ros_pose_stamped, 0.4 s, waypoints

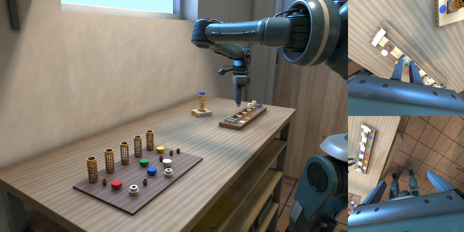R 399 -120 377, 0 0 -100, 0 -100 0, 110. L 474 245 98, 0 0 -100, 99 -16 0, 18. Base. Camera -690 648 392, 95 -9 -29, -10 -100 0
right_pose: {position: {x: 0.3990, y: -0.1204, z: 0.3769}, orientation: {x: -1.000, y: 0.001, z: -0.001, w: 0.000}}
right_gripper: {position: 0.1100}
left_pose: {position: {x: 0.4742, y: 0.2447, z: 0.0982}, orientation: {x: 0.762, y: 0.647, z: 0.000, w: 0.001}}
left_gripper: {position: 0.0178}
base: {forward: 0.0000, left: 0.0000, turn_left: 0.000}

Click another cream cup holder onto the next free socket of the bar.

right_pose: {position: {x: 0.3991, y: -0.1206, z: 0.3767}, orientation: {x: -1.000, y: 0.001, z: 0.000, w: 0.001}}
left_pose: {position: {x: 0.5135, y: 0.1939, z: 0.0875}, orientation: {x: 0.769, y: 0.640, z: -0.001, w: 0.005}}
left_gripper: {position: 0.0153}
base: {forward: -0.0002, left: 0.0000, turn_left: 0.000}
